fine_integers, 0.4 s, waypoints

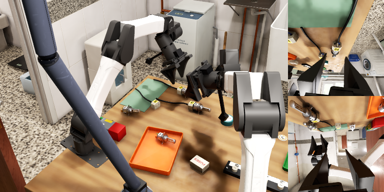R 402 92 145, 8 92 -38, -99 3 -12, 54. L 536 257 69, 7 -55 -83, 99 -3 10, 54. Camera -392 -417 779, 60 56 -57, 66 -75 -5
40171,9185,14516,-14947,14262,8705,5437,53601,25651,6935,19156,18042,-4707,5443

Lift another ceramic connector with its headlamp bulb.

42555,8807,15350,-14465,13727,8812,5422,53909,25532,6922,19156,18042,-4707,5445
